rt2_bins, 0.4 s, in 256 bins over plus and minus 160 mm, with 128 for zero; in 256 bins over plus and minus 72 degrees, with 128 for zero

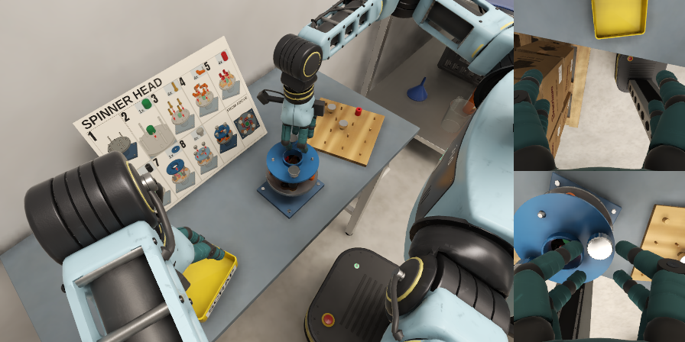R 401 -31 160, -8 -2 -100, 25 -97 0, 32, tips 19 -24 131, 19 24 131, -19 24 131, -19 -23 131. L 351 389 316, 0 0 -100, 0 -100 0, 112, tips 19 66 131, 19 -66 131, -19 -66 131, -19 66 131. Base. Camera 184 406 739, 36 -44 -82, -82 -57 -5

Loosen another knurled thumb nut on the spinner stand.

0 128 128 128 128 128 128 191 128 132 128 128 124 128 128 126 128 128 131 128 128 128 128 128 128 128 0 128 128 128 128 128 128 128 128 128 128 128 128 128 128 128
